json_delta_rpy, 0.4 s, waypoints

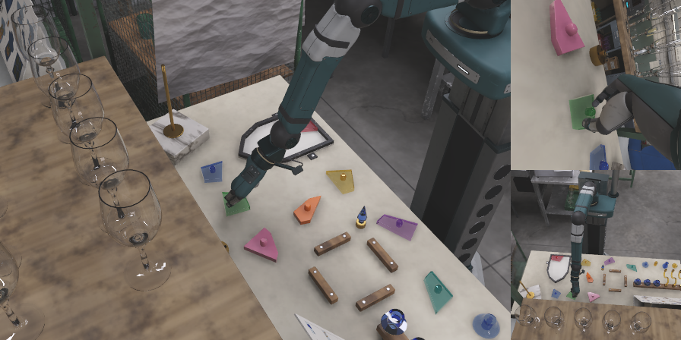R 700 -1 29, 23 -38 -90, 86 52 0, 18, tips 15 23 124, 15 69 126, 7 43 71. Camera 989 911 1151, -24 -64 -73, -93 37 -1

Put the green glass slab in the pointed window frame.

{"arm": {"position": {"x": 1.9, "y": -0.7, "z": 2.0}, "rotation": {"roll": 14.0, "pitch": 7.7, "yaw": -17.4}, "grip": 0.17, "thumb": {"thumb_x": 0.0, "thumb_y": 0.1, "thumb_z": 0.0}, "index": {"index_x": -0.3, "index_y": 0.1, "index_z": 0.0}, "middle": {"middle_x": -0.8, "middle_y": 1.2, "middle_z": 2.7}}}
